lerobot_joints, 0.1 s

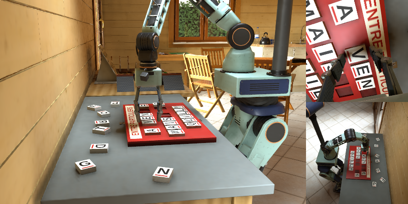R joints 17 42 42 118 -48 38 -32, 432 131 40, 0 0 -100, 100 0 0, 66. Torso joints 370. Base. Camera 550 1231 359, -12 -97 -23, -99 12 0
{"j1.pos": 16.6, "j2.pos": 42.4, "j3.pos": 42.3, "j4.pos": 118.1, "j5.pos": -47.5, "j6.pos": 38.3, "j7.pos": -32.0, "grip.pos": 48, "t1.pos": 370.1, "forward.pos": 0.0, "left.pos": 0.0, "turn_left.pos": 0.0}

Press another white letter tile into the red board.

{"j1.pos": 16.4, "j2.pos": 42.4, "j3.pos": 43.5, "j4.pos": 116.1, "j5.pos": -45.9, "j6.pos": 40.6, "j7.pos": -33.1, "grip.pos": 48, "t1.pos": 370.1, "forward.pos": 0.0, "left.pos": 0.2, "turn_left.pos": 0.0}
